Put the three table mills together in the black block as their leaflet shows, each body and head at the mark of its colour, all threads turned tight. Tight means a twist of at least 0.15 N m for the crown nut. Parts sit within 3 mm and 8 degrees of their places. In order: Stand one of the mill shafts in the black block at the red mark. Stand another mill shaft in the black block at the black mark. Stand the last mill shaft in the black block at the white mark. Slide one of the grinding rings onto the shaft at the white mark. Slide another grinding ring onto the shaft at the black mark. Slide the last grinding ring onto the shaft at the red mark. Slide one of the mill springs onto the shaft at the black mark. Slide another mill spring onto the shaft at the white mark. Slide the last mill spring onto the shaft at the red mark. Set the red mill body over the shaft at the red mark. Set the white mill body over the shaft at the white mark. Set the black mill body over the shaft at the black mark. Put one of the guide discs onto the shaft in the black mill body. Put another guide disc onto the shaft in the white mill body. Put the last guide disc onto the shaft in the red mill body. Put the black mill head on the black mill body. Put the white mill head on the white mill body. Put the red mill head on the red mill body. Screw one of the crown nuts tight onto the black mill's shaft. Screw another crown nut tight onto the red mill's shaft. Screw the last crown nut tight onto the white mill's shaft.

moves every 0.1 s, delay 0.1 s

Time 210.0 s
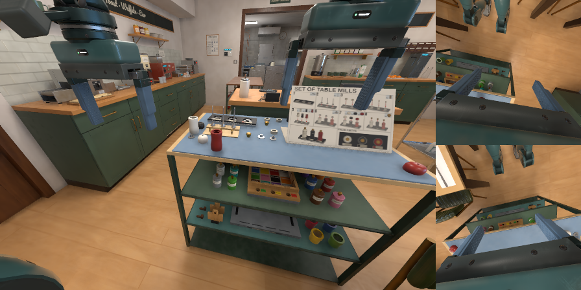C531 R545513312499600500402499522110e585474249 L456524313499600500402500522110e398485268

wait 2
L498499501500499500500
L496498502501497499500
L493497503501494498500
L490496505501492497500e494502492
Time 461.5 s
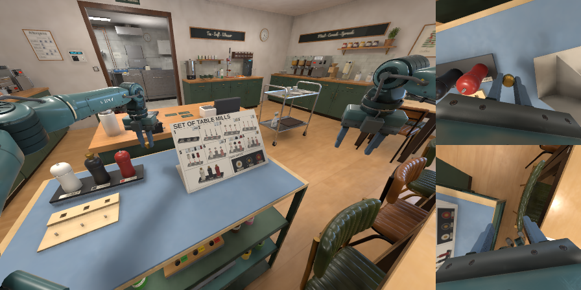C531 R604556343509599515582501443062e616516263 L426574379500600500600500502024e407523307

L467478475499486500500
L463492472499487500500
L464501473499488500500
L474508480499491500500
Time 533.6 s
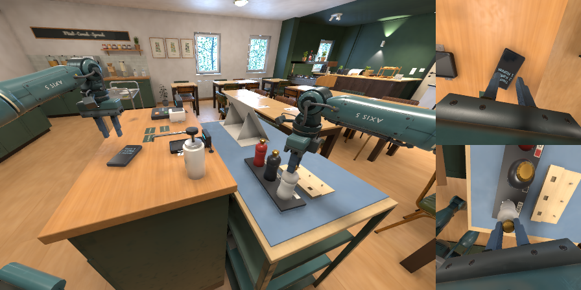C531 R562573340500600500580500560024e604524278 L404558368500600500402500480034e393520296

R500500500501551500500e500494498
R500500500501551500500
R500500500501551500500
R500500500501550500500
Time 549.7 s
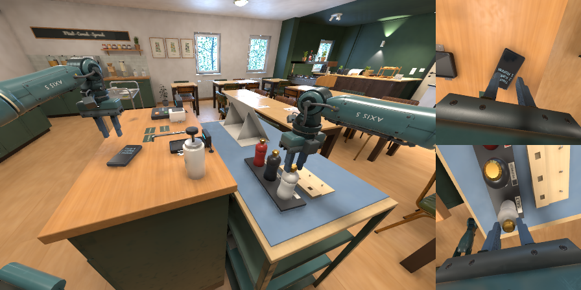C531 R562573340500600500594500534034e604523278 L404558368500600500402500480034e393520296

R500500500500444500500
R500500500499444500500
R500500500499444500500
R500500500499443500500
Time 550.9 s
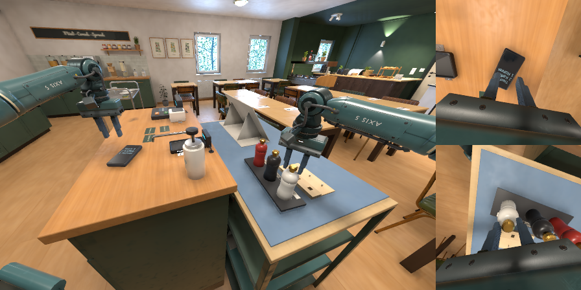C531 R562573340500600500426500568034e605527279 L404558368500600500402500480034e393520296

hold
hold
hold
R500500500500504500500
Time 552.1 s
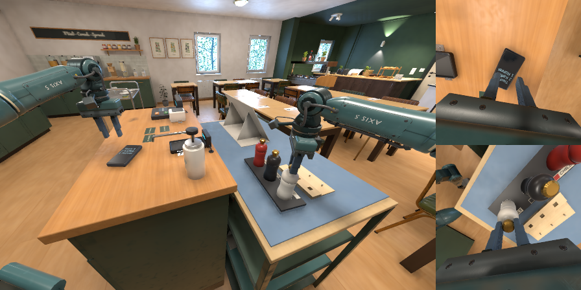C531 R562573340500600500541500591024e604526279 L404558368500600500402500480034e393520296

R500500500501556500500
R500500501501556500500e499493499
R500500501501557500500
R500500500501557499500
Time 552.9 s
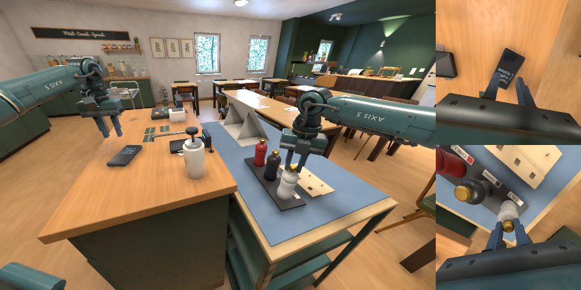C531 R561573340499600500587500451024e604522278 L404558368500600500402500480034e393520296

R501500500500557499500
R500500500500557499500e497491499
R500500500500556499500
R500500500500556500500
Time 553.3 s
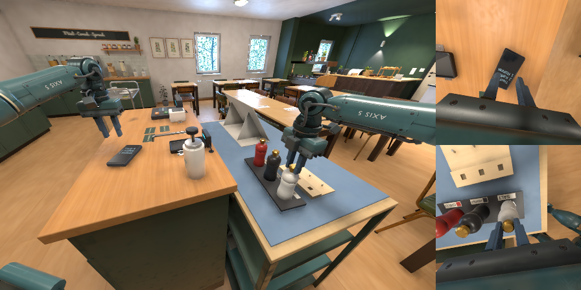C531 R562573340500600500523500403024e604520277 L404558368500600500402500480034e393520296

R501500500500557500500
R500500500501553500500
R500500500500533499500
R500500500500512499500
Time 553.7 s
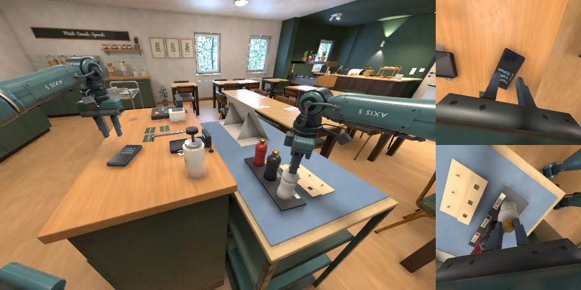C531 R561573340499600500449500414024e603517277 L404558368500600500402500480034e393520296

hold
hold
R501500500500500500500
hold
R500500500500500500511
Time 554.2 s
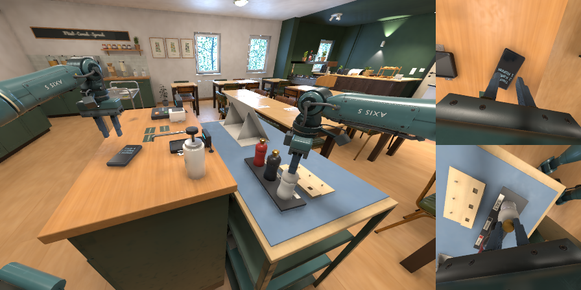C531 R561573340500600500445500417024e603517277 L404558368500600500402500480034e393520296

R500500500
hold
hold
R500500500500488499500
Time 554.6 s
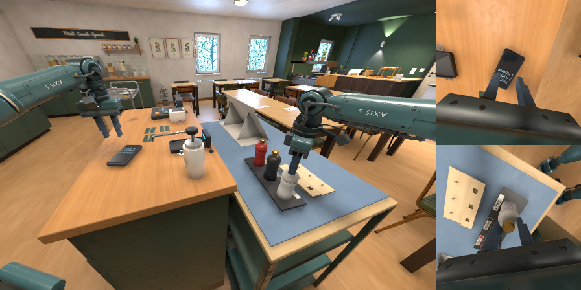C531 R562573340499600500445500417035e603517277 L404558368500600500402500480034e393520296

R500500500500466500500
R500500500500450500500
R500500500500444500500
R500500500499443500500
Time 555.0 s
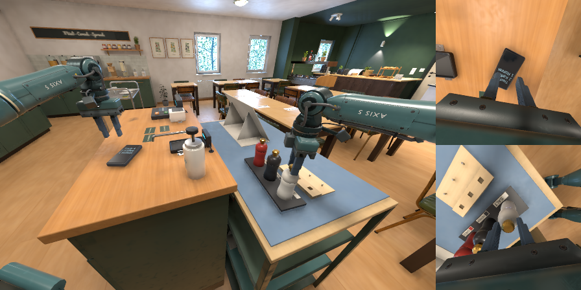C531 R562573340500600500484500401035e604518277 L404558368500600500402500480034e393520296

R500500500499444500500e500503501
R500500500500444500500
R500500500500443500500
R500500500499443500500
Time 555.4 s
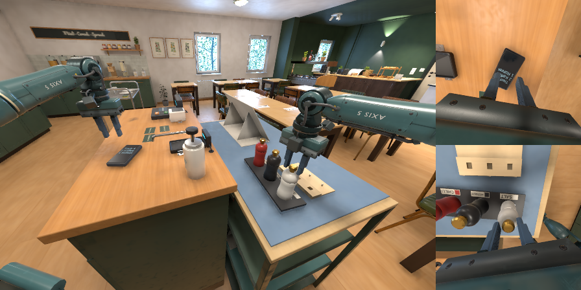C531 R562573340500600500562500421035e604520277 L404558368500600500402500480034e393520296

R500500500499444500500
R500500500500444500500
R500500500500444500500
R500500500500444500500
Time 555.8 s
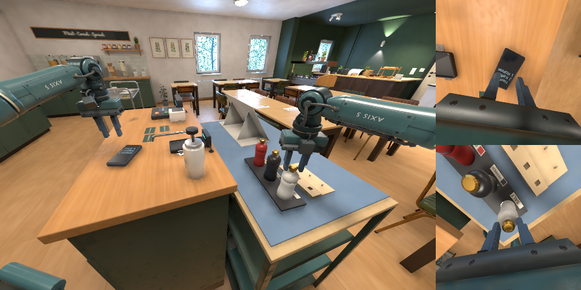C531 R562573340500600500600500493035e604523278 L404558368500600500402500480034e393520296

R500500500499444500500e500500500
R500500500499444500500
R499500501500443500500
R500501500500443500500
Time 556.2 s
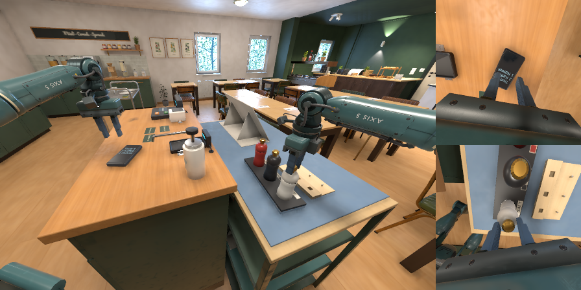C531 R562573340500600500573500568035e604524278 L404558368500600500402500480034e393520296

R500500500499444500500
R500500500499444500500
R499500500499444500500
R500500500499444500500
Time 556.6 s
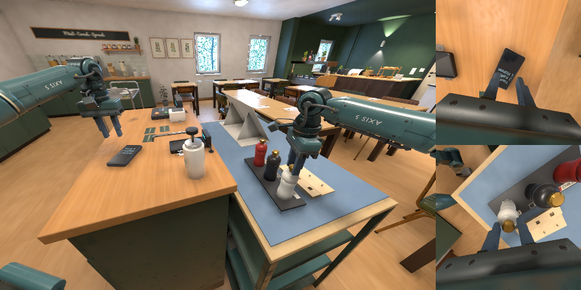C531 R562573340500600500499500600035e605526278 L404558368500600500402500480034e393520296

R500500500500444500500
R500500500500456500500
R500500500500478500500
R500500500500494500500
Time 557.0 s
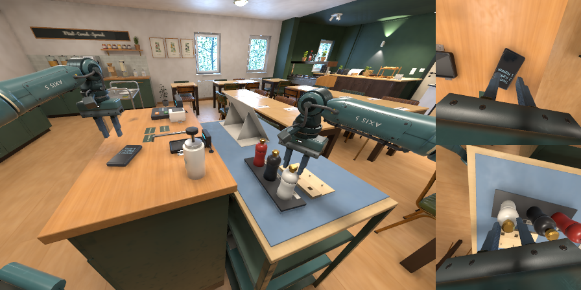C531 R562573340500600500430500572035e605528279 L404558368500600500402500480034e393520296

R500500500
R500500500500500500465
hold
hold
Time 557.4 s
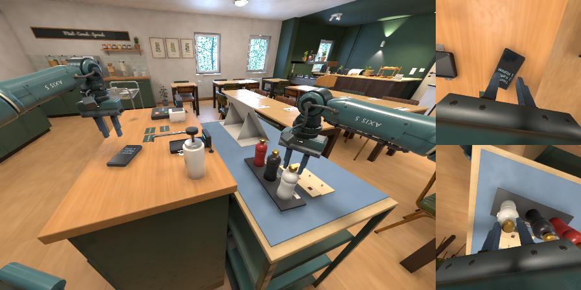C531 R562573340500600500427500568029e605528279 L404558368500600500402500480034e393520296

hold
R500500500500513500500
R500500500500534500500e499495500
R500500500500550500500
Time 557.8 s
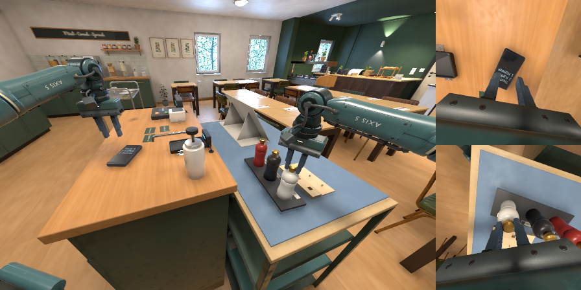C531 R562573340500600500431500573024e605528279 L404558368500600500402500480034e393520296

R500500500500556500500
R500500500501557500500
R500500500501556500500
R500500500501556500500
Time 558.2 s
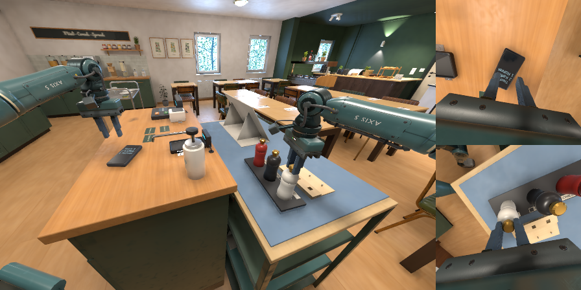C531 R562574340500600500502500600024e605526279 L404558368500600500402500480034e393520296

R500500500501556500500e500493498
R500500500501557500500
R500500500501557500500
R500500501501556500500
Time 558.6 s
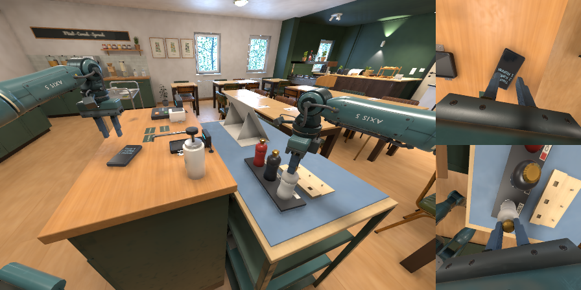C531 R561573340500600500575500566024e604524278 L404558368500600500402500480034e393520296

R501500501501556500500
R501500500501556499500
R501500500501557499500
R500500500500557499500
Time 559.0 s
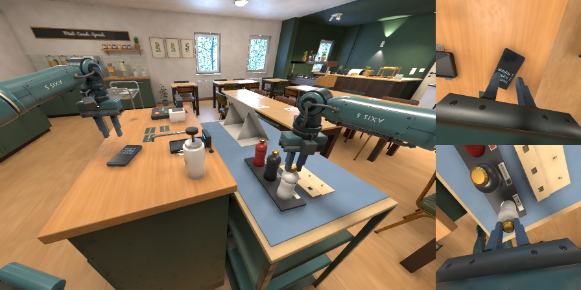C531 R562573340499600500600501491024e605523278 L404558368500600500402500480034e393520296

R501500500500556500500e498491499
R500500500500556499500
R500500500500557499500
R500500500500557499500
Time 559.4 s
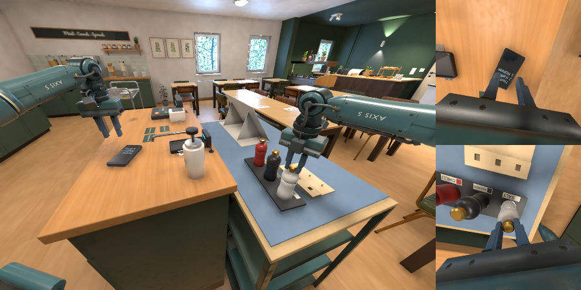C531 R562574340499600500560500420024e604520277 L404558368500600500402500480034e393520296

R501500500501556500500
R501500500501556500500
R500500500500557500500
R500500500500544500500
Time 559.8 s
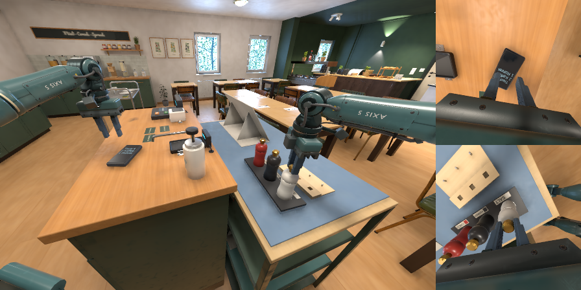C531 R562574340500600500482500402024e604518277 L404558368500600500402500480034e393520296

R500500500500522499500
hold
hold
hold
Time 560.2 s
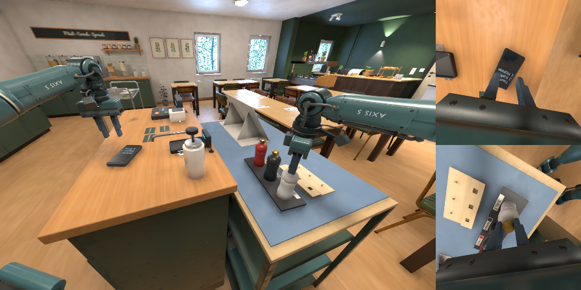C531 R561574340500600500445500417024e603517277 L404558368500600500402500480034e393520296

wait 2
R501500499
hold
R501500500500500500500
hold
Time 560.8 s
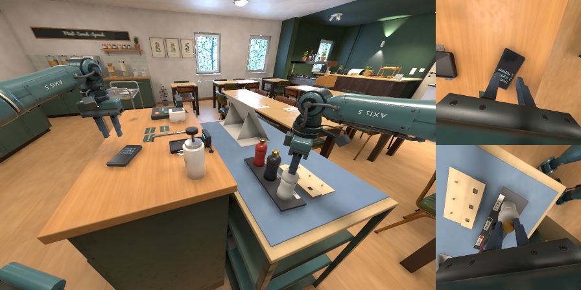C531 R562574340500600500445500417024e603517277 L404558368500600500402500480034e393520296

R500500500
R500500500500500500511
hold
hold
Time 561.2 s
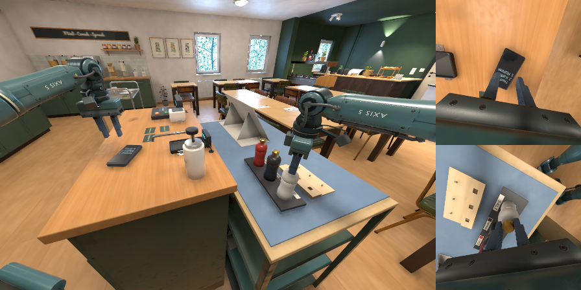C531 R562574340499600500445500417029e603517277 L404558368500600500402500480034e393520296

hold
R500500500500496499500
R500500500500477500500
R500500500500456500500
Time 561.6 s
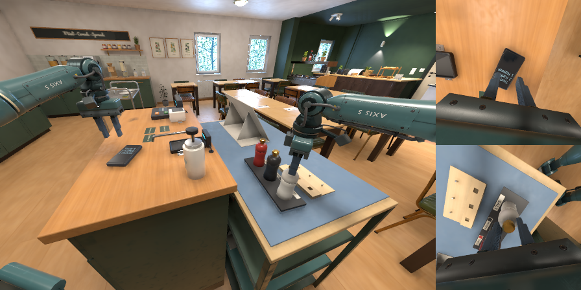C531 R562574340500600500450500414035e603517277 L404558368500600500402500480034e393520296

R500500500500446500500
R499500500500444500500
R500500500499444500500
R500500500499444500500e500503501
